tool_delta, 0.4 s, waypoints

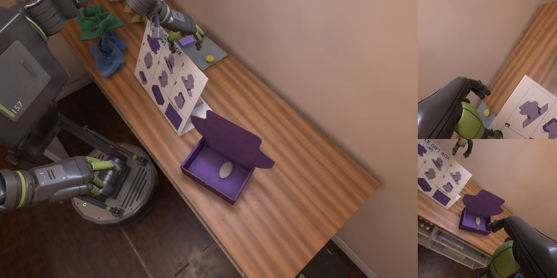R -259 505 147, 2 100 1, 82 -2 57, 96, tips 15 -12 123, 24 105 124, 6 106 125, -10 40 66, -22 39 59. L -78 578 641, -4 99 12, -96 0 -28, 70, tips 15 -4 124, 24 -89 126, 6 -89 126, -10 -41 66, -21 -39 60. Base. Camera 1666, 0 89 45, 100 0 0

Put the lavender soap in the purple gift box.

R500500500t500500500i500500500m500500500r500500500l500500500 L354442555493501444499t500500500i500500500m500500500r500500500l500500500 B500500500
